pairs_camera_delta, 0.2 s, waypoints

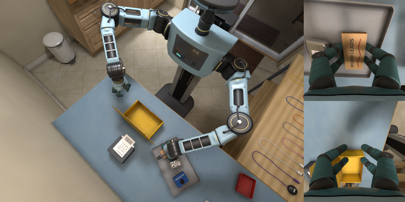R -181 -62 871, -4 38 92, 66 -69 31, 30, tips 19 -23 131, 19 23 131, -19 24 131, -19 -23 131. L 104 318 895, -3 38 93, -48 -82 31, 43, tips 19 29 130, 19 -30 131, -19 -30 131, -19 29 131. Base. Camera 963, 3 -38 -93

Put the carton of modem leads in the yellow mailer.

R: position x=+0 y=+0 z=+0 grip=+1 thumb thumb_x=+0 thumb_y=-1 thumb_z=+0 index index_x=+0 index_y=+0 index_z=+0 middle middle_x=+0 middle_y=+0 middle_z=+0 ring ring_x=+0 ring_y=+0 ring_z=+0 | L: position x=+0 y=-5 z=-10 rotation rx=+0.2 ry=-0.1 rz=+0.0 grip=-15 thumb thumb_x=+0 thumb_y=-15 thumb_z=-4 index index_x=+0 index_y=+26 index_z=-8 middle middle_x=+0 middle_y=+26 middle_z=-8 ring ring_x=+0 ring_y=-25 ring_z=-8 | base forward=+0 left=+0 turn_left=+0.0
